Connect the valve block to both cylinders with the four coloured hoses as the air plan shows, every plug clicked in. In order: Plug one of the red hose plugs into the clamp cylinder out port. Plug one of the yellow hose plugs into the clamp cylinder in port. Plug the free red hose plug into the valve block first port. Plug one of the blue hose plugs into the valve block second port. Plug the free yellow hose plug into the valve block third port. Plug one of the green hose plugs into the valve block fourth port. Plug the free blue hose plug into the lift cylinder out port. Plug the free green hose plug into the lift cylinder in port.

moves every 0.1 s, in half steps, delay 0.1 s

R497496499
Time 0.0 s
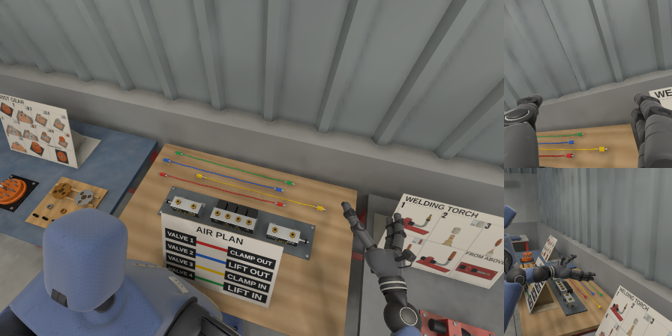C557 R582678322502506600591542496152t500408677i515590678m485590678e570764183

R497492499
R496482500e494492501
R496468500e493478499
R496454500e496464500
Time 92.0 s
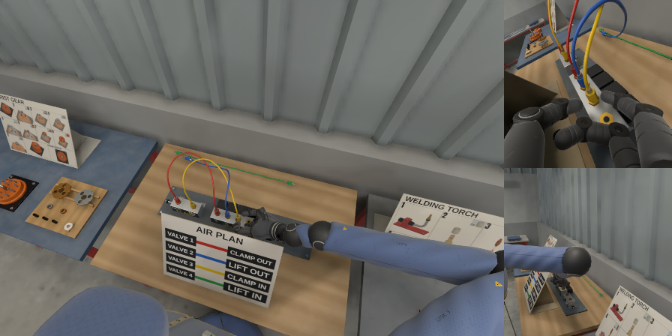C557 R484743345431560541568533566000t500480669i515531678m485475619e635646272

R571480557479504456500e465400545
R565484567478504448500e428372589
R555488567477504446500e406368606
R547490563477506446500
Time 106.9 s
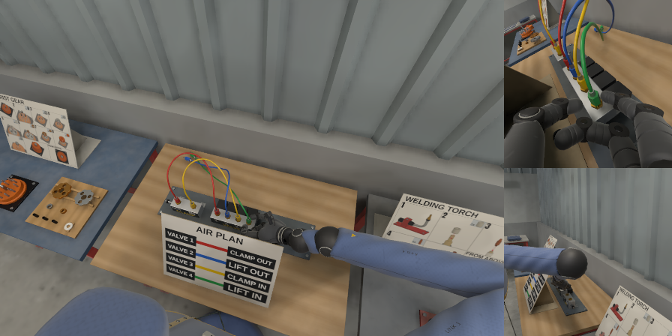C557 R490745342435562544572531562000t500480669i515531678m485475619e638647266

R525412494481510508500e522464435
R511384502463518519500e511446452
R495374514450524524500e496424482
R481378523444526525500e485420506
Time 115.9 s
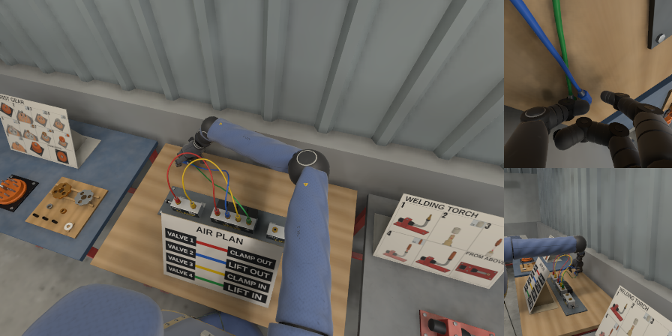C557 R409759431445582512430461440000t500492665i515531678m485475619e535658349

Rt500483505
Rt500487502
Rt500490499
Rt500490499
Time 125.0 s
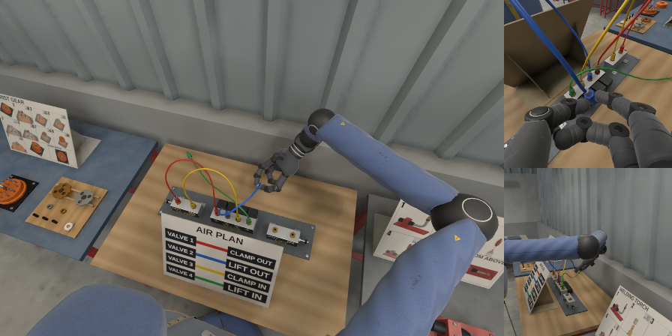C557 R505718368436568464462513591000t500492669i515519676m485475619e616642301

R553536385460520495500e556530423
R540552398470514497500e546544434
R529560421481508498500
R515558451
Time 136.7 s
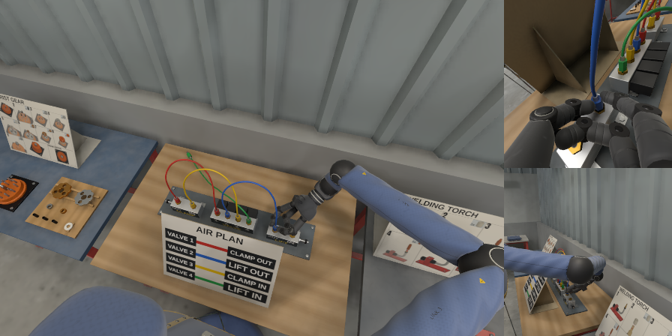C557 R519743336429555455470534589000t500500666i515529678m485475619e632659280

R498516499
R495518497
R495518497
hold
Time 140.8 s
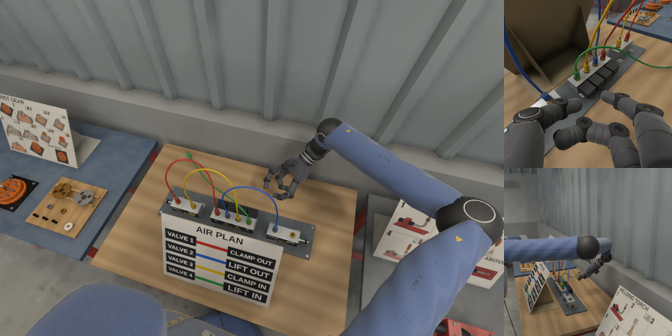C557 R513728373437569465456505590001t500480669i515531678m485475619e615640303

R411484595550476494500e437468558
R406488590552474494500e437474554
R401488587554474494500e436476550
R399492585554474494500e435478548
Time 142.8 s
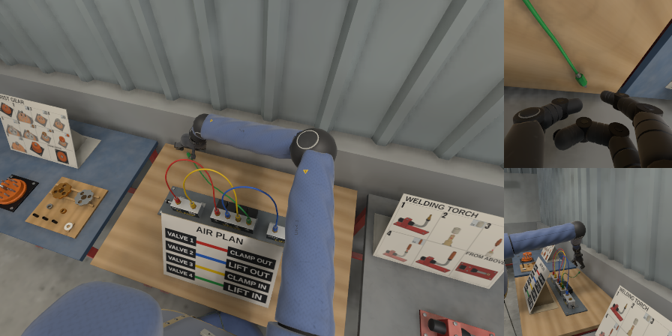C557 R415747442460582540409460490000t500480669i515531678m485475619e534636348

hold
R497502497
hold
R498500499
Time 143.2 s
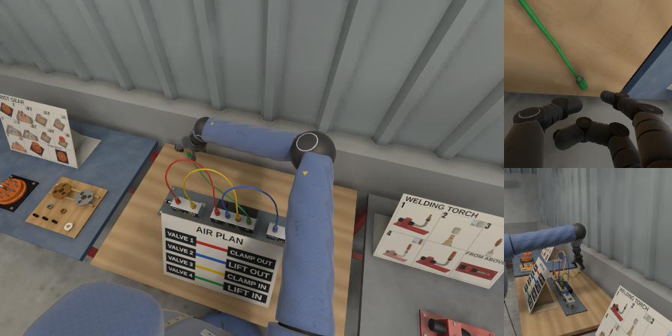C557 R414750441459582540409459490000t500480669i515531678m485475619e534638349

hold
hold
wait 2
R498510500
R498522500500498500500
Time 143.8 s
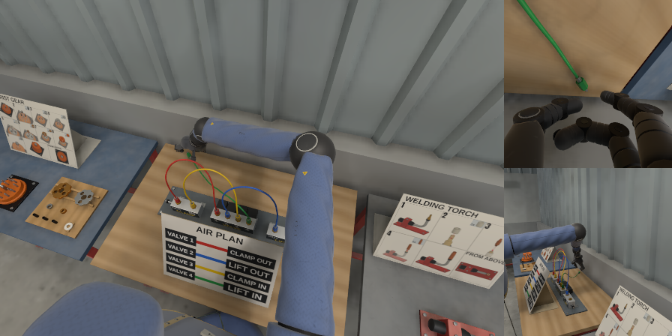C557 R414750441459582540409459490000t500480669i515531678m485475619e534638349

R498530500
R499530502500498498500e485524506
R498532500e486520503
R498532500500498500500e490522502
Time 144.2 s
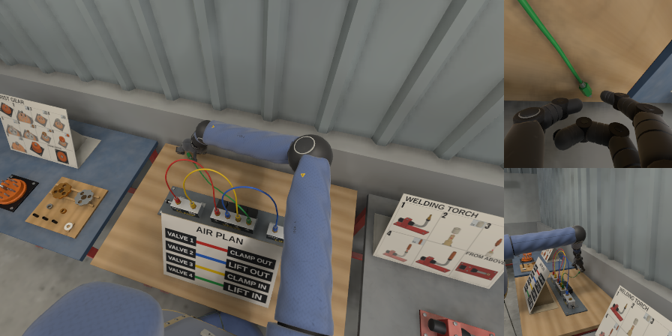C557 R414756442459582539409460489000t500480669i515531678m485475619e533643349

R500524500e496522501
R500512500e498514500
Re498510500
Rt500500499
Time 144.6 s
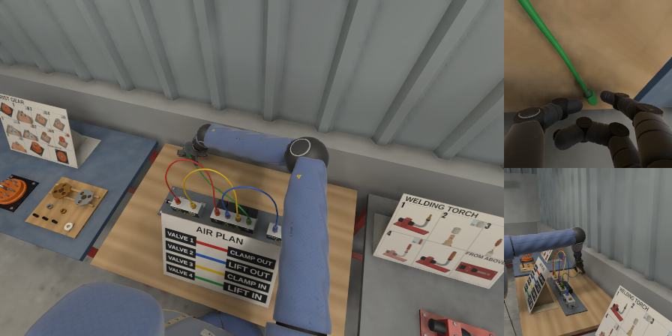C557 R414761443458582539409459488000t500480668i515531678m485475619e531645350

Rt500500497
Rt500498497
Rt500507497i500490500
Rt500516497i500483495
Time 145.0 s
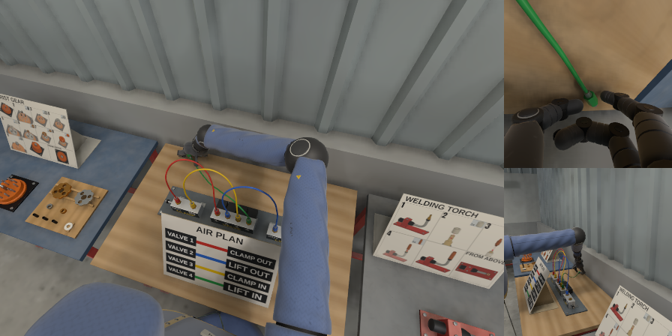C557 R414762442458582539409460488000t500481666i515531678m485475619e531646350

Rt500514499i500482494
Rt500514499i500483494
Rt500516496i500482493
Rt500519492
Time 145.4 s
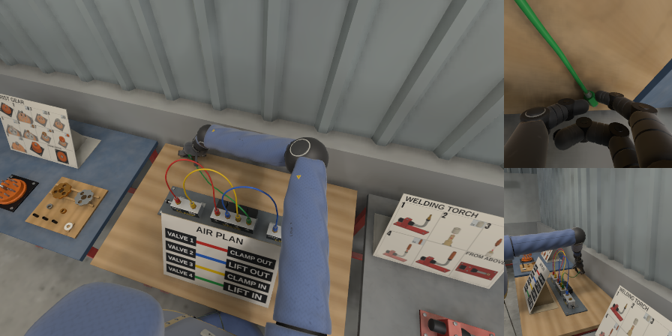C557 R414762442458582539409459488000t500490667i515520676m485475619e531646350

Rt500521489
Rt500521489
Rt500521488i500480492
Rt500520488
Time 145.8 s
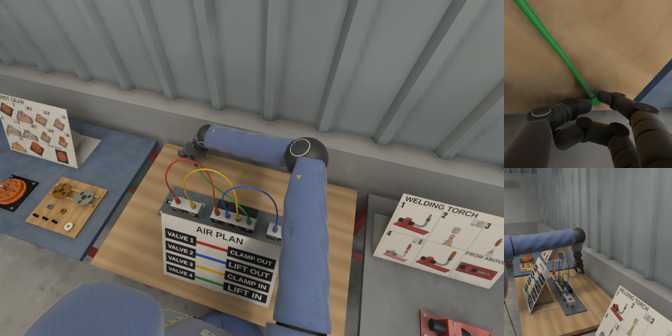C557 R414762442458582539409459488000t500496668i515524677m485475619e531646350

hold
hold
R501472498
R507442496500502500500
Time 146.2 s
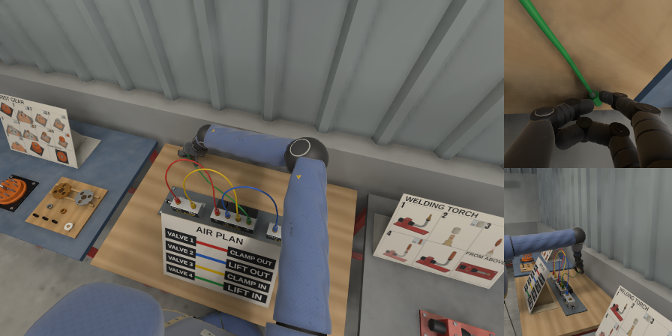C557 R414762442458582539409459488000t500499669i515527677m485475619e531646350

R530414489494506499500
R553404480484510502500e546440485
R574400474478514503500e557436481
R585410470474516502500e562440475
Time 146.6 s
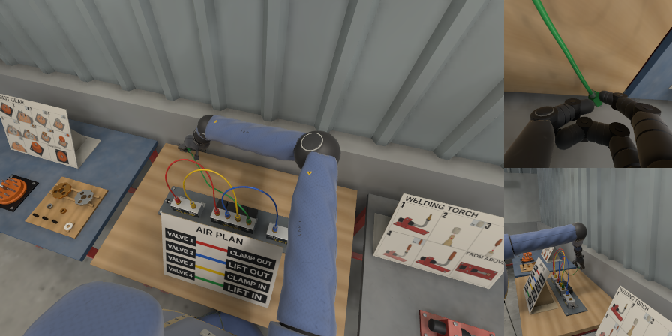C557 R421746440459584537409459494000t500499669i515527677m485475619e539635347

R593420466470518503500e565452472
R596424463466520504500e562462473
R596436455464522504500e563468471
R598444446462524503500
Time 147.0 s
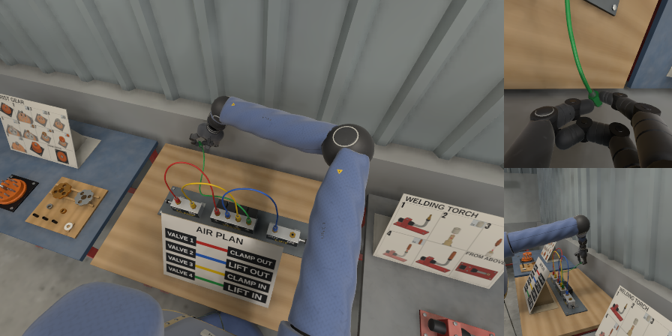C557 R440729433461589525411457514000t500499669i515527677m485475619e553624341

R599454438460524503500
R597462430458526504500e565492469
R595476424456526504500e563498469
R592482421454528505500e561506469
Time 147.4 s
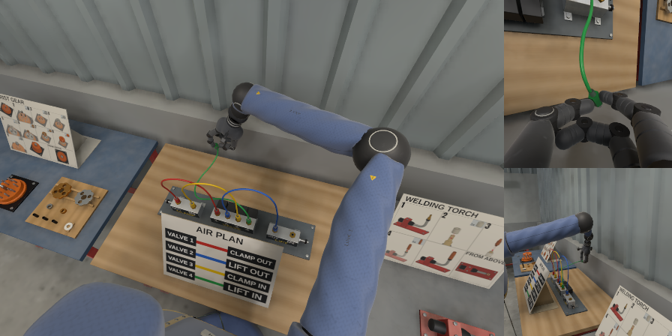C557 R461719420461592508418461542000t500499669i515527677m485475619e569619333

R594490417452528505500e566516466
R593494415452528505500e568522464
R593494415452528505500e567526462
R593494415452530505500e565528460
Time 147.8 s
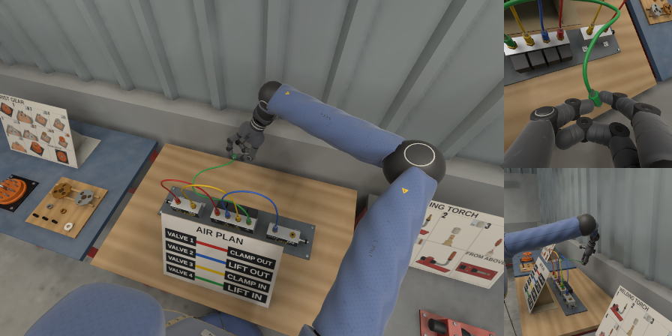C557 R481716403457589488431475568000t500499669i515527677m485475619e585621325

R595494416452528505500e566528456
R595496414452528505500e562510451
R592500411454528505500e561502445
R590502409456526506500e564510440
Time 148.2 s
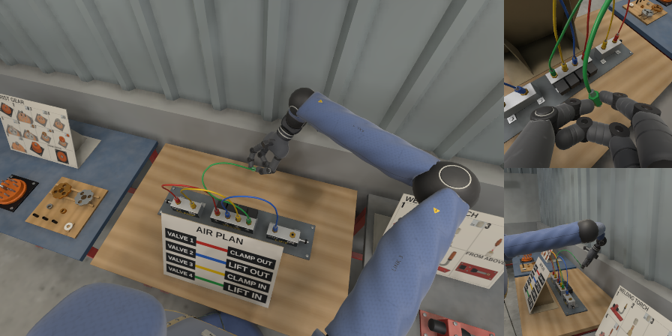C557 R502715386449581471448498586000t500499669i515527677m485475619e601626314

R584508404458524506500e563508436
R579512399460524505500e562506430
R570516395464522504500
R563522391466520504500
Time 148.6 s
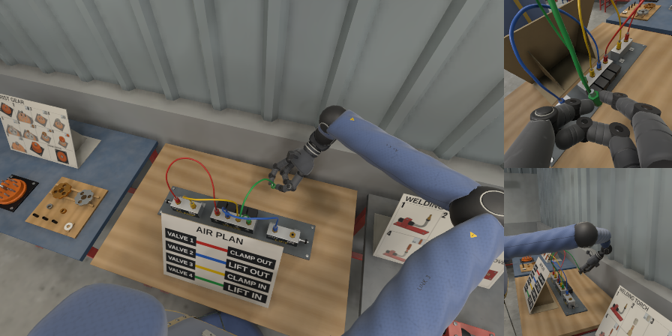C557 R520716366439569460465522591000t500499669i515527677m485475619e617627298

R556530388468518503500
R548538390474514504500
R539550403482510502500e545540428
R529558423488504501500e532530452
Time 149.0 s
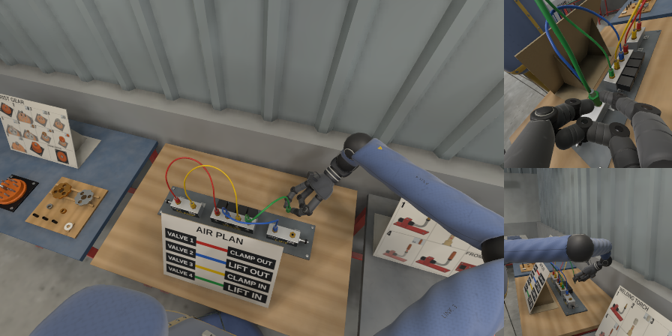C557 R533722343432558456477540589000t500499669i515527677m485475619e631637278

R514556454e514524482
R504542481498500500500e501520498
R499524494
R499512496
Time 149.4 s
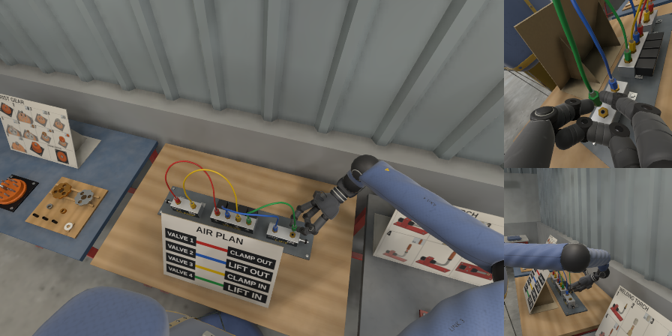C557 R537733332430555455479545587000t500499669i515527677m485475619e636643271

R497504497
R498500499
hold
hold
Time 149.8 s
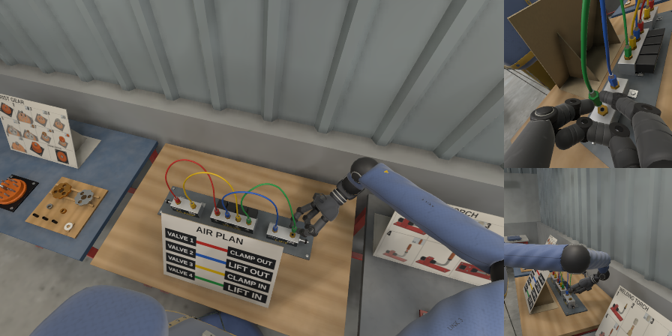C557 R538735332430555455479545587000t500499669i515527677m485475619e636644271

hold
hold
hold
hold
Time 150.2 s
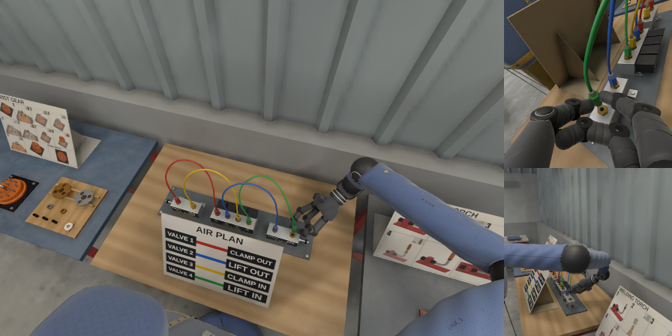C557 R538735332430555455479545587000t500499669i515527677m485475619e636644271

hold
hold
hold
hold
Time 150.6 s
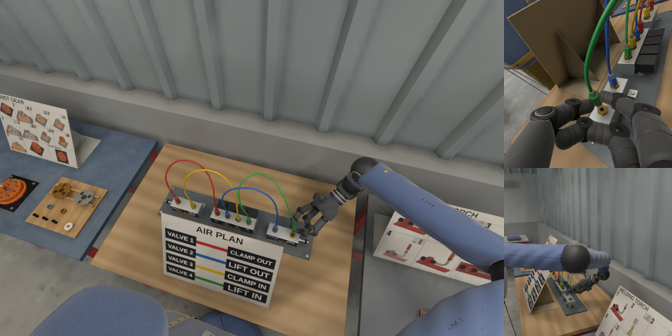C557 R538735332430555455479545587000t500499669i515527677m485475619e636644271

R497504497502500501500
R497512495505500503500
R497518495505500505500
R499518494505500505500
